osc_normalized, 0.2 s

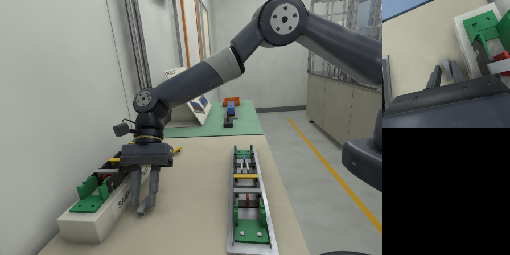R 726 30 904, 18 56 -81, 95 -32 -1, 28. Base. Camera 641 442 1179, -8 -95 -30, -99 12 -11

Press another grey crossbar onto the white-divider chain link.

[0.000, 0.000, 0.000, 0.001, -0.002, 0.000, 1.00, 0.000, 0.000, 0.000]
